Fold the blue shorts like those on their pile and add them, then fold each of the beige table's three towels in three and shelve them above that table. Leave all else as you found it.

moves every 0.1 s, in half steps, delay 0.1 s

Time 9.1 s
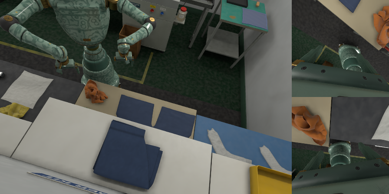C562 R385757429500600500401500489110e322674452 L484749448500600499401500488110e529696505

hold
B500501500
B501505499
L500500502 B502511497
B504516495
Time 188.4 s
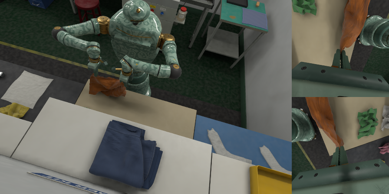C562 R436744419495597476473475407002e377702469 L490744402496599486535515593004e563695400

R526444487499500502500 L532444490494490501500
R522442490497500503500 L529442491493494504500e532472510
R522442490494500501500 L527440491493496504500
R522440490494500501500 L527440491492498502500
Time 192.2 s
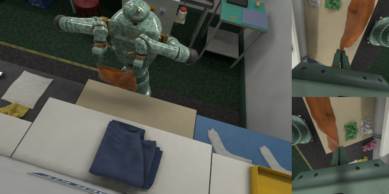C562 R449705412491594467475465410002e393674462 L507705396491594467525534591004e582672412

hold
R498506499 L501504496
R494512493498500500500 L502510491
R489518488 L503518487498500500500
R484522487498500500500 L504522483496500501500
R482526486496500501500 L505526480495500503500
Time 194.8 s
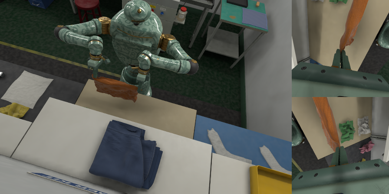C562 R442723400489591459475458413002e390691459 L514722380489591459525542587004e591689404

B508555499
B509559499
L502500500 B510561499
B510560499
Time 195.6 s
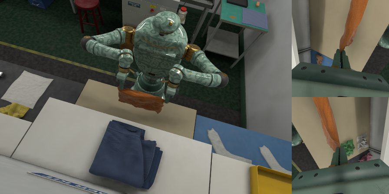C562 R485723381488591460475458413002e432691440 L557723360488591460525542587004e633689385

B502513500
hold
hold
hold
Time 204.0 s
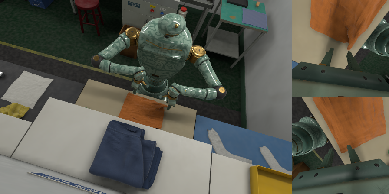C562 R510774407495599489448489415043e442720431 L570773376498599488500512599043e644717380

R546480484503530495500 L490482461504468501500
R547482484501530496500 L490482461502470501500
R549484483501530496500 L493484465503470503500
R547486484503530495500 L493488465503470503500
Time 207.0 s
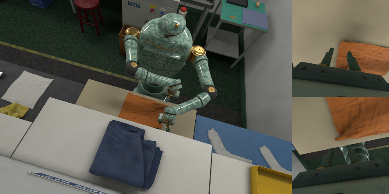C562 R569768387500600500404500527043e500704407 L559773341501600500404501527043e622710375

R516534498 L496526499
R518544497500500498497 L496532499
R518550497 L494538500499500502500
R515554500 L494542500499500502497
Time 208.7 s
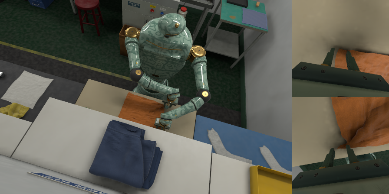C562 R574795387500600500404500527037e507721408 L557795340500600500404500527037e619723375

L500504500
L500502500
R499500502 L500502500
L500504500
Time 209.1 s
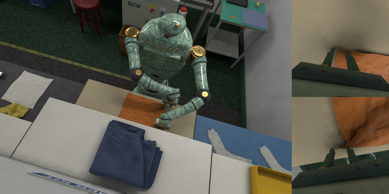C562 R574795387500600500404500527037e507721408 L557796340500600500404500527037e618724375

R500502500 L500504500
R500502500 L500502500
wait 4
L500502500
L500504500
hold
hold
hold
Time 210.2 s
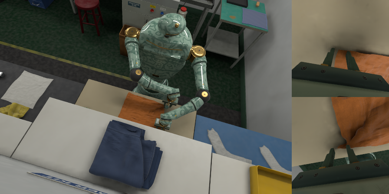C562 R574795387500600500404500527037e507721408 L557797340499600500404499527037e618725376

L500502502
hold
hold
hold
hold
L500504500
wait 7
L500502500
hold
hold
L500504502
hold
hold
hold
R498502500500500500492 L498504500500500500493
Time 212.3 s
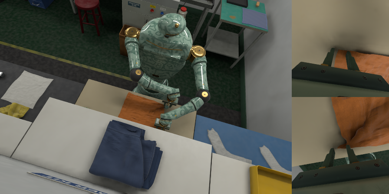C562 R574795387500600500404500527037e507721408 L557797340499600500404499527036e618725376

hold
R496500501500500500485 L498502500500500498492
R496500501
R496500501500502500493 L498504500500500498490
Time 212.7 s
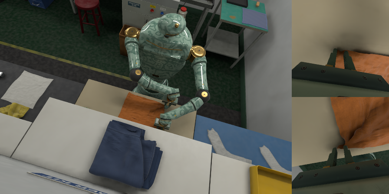C562 R573795387500600500404500527022e507721408 L556797340499600500404499527022e618725376

R496500501 L496504501500500500490
R496500501500500500494 L499502502500500500496
R496500501 L497502503
R496500501500500500495 L497504503500500498495
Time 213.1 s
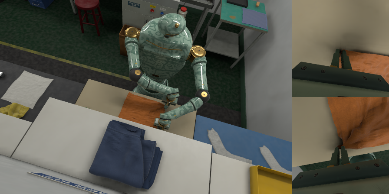C562 R572795387500600500404500527007e506721408 L556797341499600500404499527008e618725376

R496500501
R496502501 L497504503
hold
hold
L499504502500500502490
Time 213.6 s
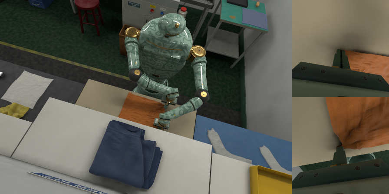C562 R572795387500600500404500527000e505721408 L556797341500600500404500527002e617724375

hold
hold
hold
R500496500
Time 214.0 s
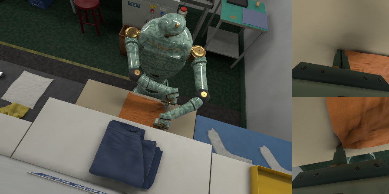C562 R572795387500600500404500527000e505721408 L556797341499600500404500527002e617725376

R500492502500500500507
R500488502
R502482501500498500526
R505478503
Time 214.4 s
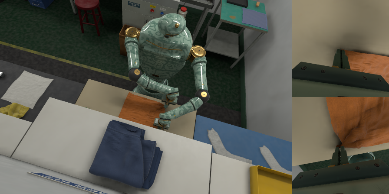C562 R572793387500600500404500527018e505720408 L556797341500600500404500527002e617725376

R505478503500500500516
R504478501
R504480501500500500508
R504486501
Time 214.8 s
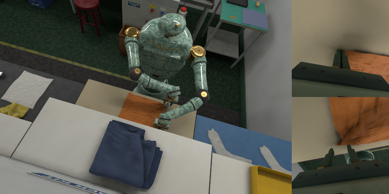C562 R573788388500600500404500527050e505717408 L556797341500600500404500527002e617725376

R502492500
R500496500
R500498500
hold
hold
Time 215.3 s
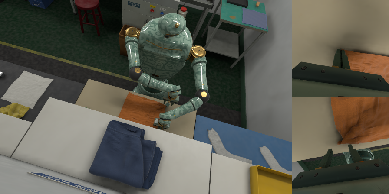C562 R574787388500600500404500527050e506716408 L556797341500600500404500527002e617725375

R500500500500494500500
R502500500500486500497
R502500500500478500500
R502498500500474500496
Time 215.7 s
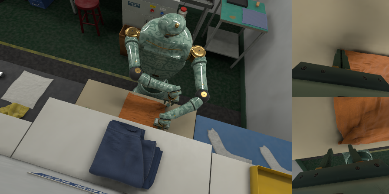C562 R574787387500600500402500520047e506716408 L556797341500600500404500527002e617725375

R504498499500470500500
R504500499500468500500
R502502500500466500500
R501500498498466500496
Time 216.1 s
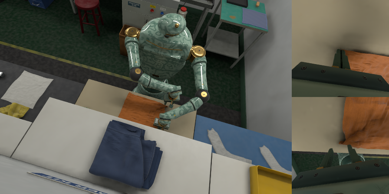C562 R574787387500600500400500497045e507718408 L556797341499600500404500527002e617725375

R501500498498466500500
R502500500500466500500
R502500500500466500500
R502500500500466500496
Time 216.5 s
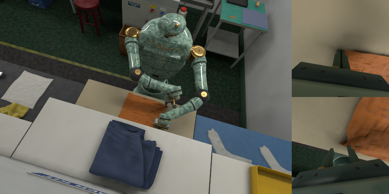C562 R575787387500600500404500472041e507720408 L556797341499600500404500527002e617725375

R502502500500466500500
R502502500500466500500
R502502500500466500500
R500500500500466500496
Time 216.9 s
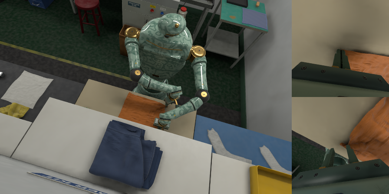C562 R575787387500600500414500448037e507722408 L556797341499600500404500527002e617725375

R500502500500466500500
R500502500500466500500
R500502500500466500500
R500502500500466500496
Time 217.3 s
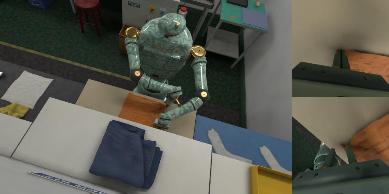C562 R575788386500600500430500428033e507724409 L556797341499600500404500527002e617725375

R500504500500468500500
R500504500500468500500
R500506500500470500500
R500510500498472500500
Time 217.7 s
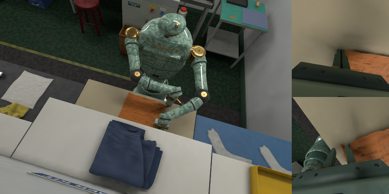C562 R575789386500600500450500413029e507726409 L556797341499600500404500527002e617725375

R500520500498478500500
R499530502500486500500
R499528502500492500500
R498520500500494500500
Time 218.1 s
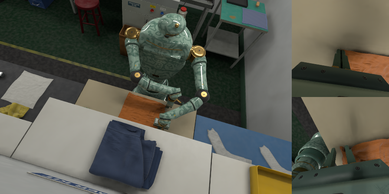C562 R575794386500600500463500407029e508730410 L556797341499600500404500527002e617725375

R500510500
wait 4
R498500500
hold
R500502500
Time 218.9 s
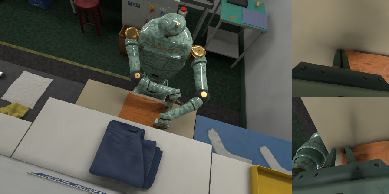C562 R575796387500600500465500406029e508731411 L556797341499600500404500527002e617725375

hold
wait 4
R500502500
hold
hold
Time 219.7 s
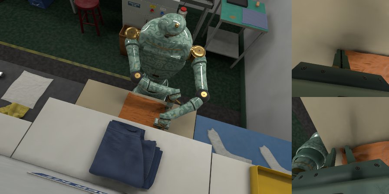C562 R575796386500600500465500406029e508732411 L556797341499600500404500527002e617725375

hold
hold
hold
R500502502
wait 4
R498500500
hold
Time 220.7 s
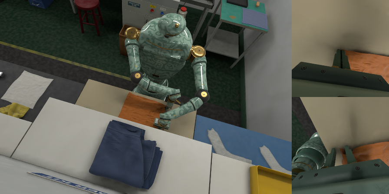C562 R575797387500600500465500406029e508732411 L556797341499600500404500527002e617725375

R500502500
hold
R500500500
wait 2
R500500500500500498490
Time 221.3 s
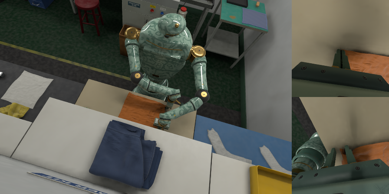C562 R575797387500600500465500406029e508732411 L556797341499600500404500527002e617725375

hold
R498500500500500500500
hold
R500498500500500500491
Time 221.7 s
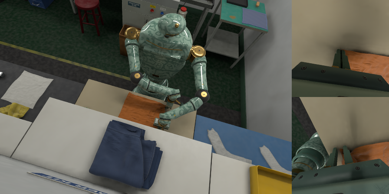C562 R575797387500600500465500406019e508733411 L556797341499600500404500527002e617725375

hold
R500500500500500500497
hold
R500502500500500500505
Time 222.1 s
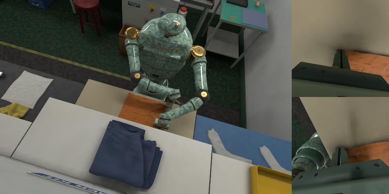C562 R575797386500600500465500406005e508732411 L556797341499600500404500527002e617725375

hold
hold
hold
hold
hold
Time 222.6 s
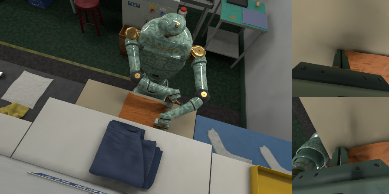C562 R575797386500600500465500406005e508733411 L556797341499600500404500527002e617725376

hold
hold
R500500502500500500491
hold
hold
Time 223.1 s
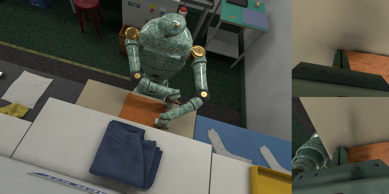C562 R575798386500600500465500406002e508733411 L556797341499600500404500527002e617725375

hold
R498500500
hold
hold
R500500500
hold
hold
hold
R500502500
hold
R500500500
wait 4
R499492502 L496498501
R495484505 L494490501
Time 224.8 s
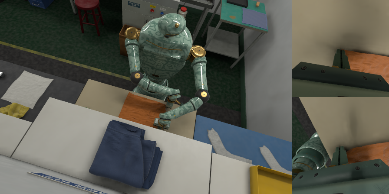C562 R575797387500600500465500406002e508733411 L556797341500600500404500527002e617725375

R492474508 L492480500
R490468511 L490472501500500498500
R488464511 L488472501
R485466512 L486474502
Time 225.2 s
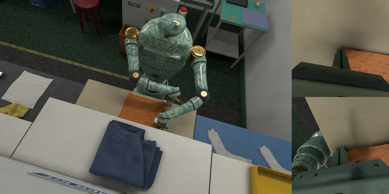C562 R574792388500600499465500406002e505730410 L554793341500600500404500527002e616723375

R483468513500500498500 L484474500500500498500
R483470513501500496500 L484476502499500496500
R478472512500500494500 L482478501499500494500
R477474514500500492500 L482480501499500494500
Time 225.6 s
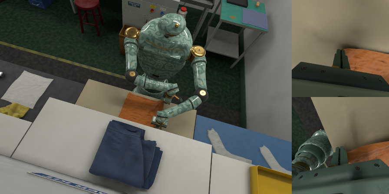C562 R570785390502600499465500406002e500725408 L550788341502600500404502527002e613720375

R475474515498500492500 L478482502497500495500
R475474515500500492500 L476482502496500493500
R473476515500502492500 L476482502496500493500
R469478516500502492500 L474484503497500495500
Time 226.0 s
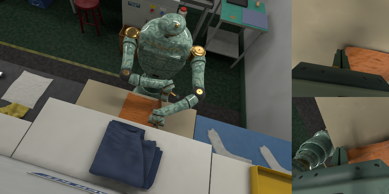C562 R564780392508600497466500406003e490723408 L546784342507600499404507527002e606717375

R467480517500500494500 L470484504497500495500
R465482517500500494500 L469486502497500495500
R467484517500500494500 L470490504495500495500
R471488516500502494500 L474492503495500495500
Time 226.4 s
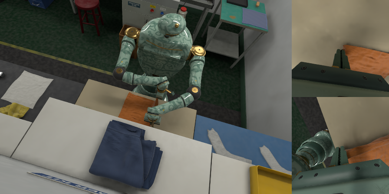C562 R556776394513599495465500406003e479722410 L539781343511599499404511527002e599715376

R477492514501502496500 L480494501
R485494512501500496500 L487498499497500497500
R494496510 L495500497
R500500506
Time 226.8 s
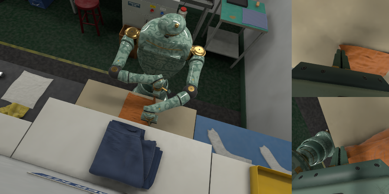C562 R551774396517598494466500406004e472722412 L535780345514599498405514527002e593714377

L501500496
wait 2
B500499500
B500491500
B500478500
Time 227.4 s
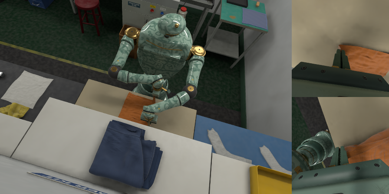C562 R551774396517598494466500406004e471722412 L535780345514599498405514527002e592714377

B500467500
B500466500
B500476500
hold
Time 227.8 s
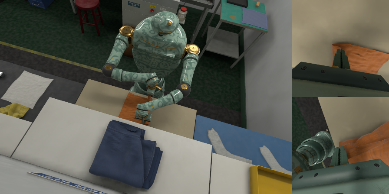C562 R539774399517598494466500406004e460722416 L523780348514599498405514528002e581714380

hold
hold
hold
hold
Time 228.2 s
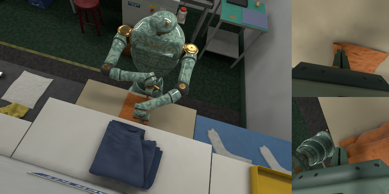C562 R538774399516598494466500406004e458722416 L522780348514599498405514527002e579714381

hold
hold
R500500502500500500500 L500498502500500500500
hold
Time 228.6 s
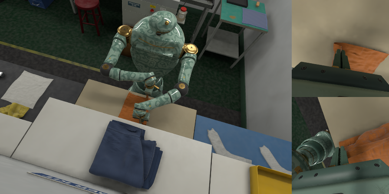C562 R538774399517598494466500406004e458722416 L522780348514599498405514527002e578714381

hold
R503498503
hold
hold
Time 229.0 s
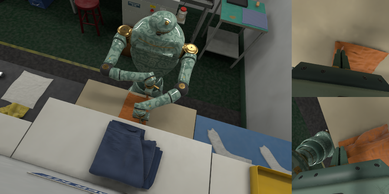C562 R537774399516598493466500406003e458722416 L521780349514599498405514528002e578714381

R498504507501500496500 L497504497498500499500
R490508509500500492500 L495506497495500495500
R482512509499502488500 L492510500492500494500
R480516509498502486500 L488512501492500492500
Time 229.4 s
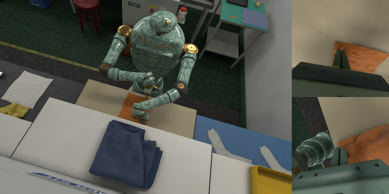C562 R536775399520598493466500406003e455724417 L521781349516599497405516527002e577715382

R480520511498500484500 L486514502491500490500
R478524510497500482500 L486516502491500490500
R478526510497500480500 L487518499491500490500
R480526509497500480500 L489518499491500488500
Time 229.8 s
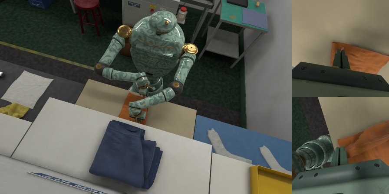C562 R531780401532594490466502406003e445732424 L517784350523597493407524527002e570716384

R482526511497500482500 L490518501491500488500
R484528510497502482500 L490518501491502490500
R486530510497502480500 L491520498493502489500
R487532507495500481500 L494520500493500489500
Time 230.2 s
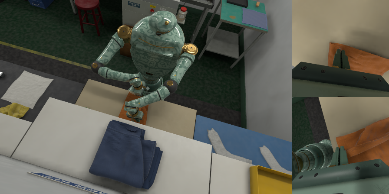C562 R527785402544589487466503406003e437741434 L515788351530595488409532526002e563719388

R489530507496500483500 L494518500494500491500
R491526506496500485500 L495516497494502491500
R495522505499500488500 L498512499
R498516507500500492500 L500508498495500495500
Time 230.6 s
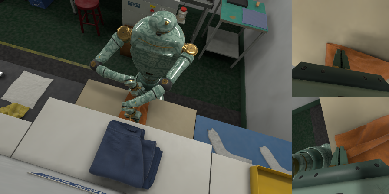C562 R524791402554582484466504406003e432748445 L514792351536592486411539525002e555723393

R499510504
hold
hold
hold
R499500504503500505513 L499500496500502506514
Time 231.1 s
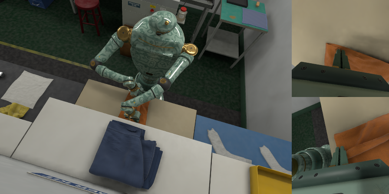C562 R524792403556581484467504406003e431750448 L513793351537591485412540524002e553724395

R495500505507500511516 L495498497501502512516
R488500503507504513500 L486500503504500515500
R479500505508506515517 L475500508504500517500
R465498509508506516500 L462502514504500522500
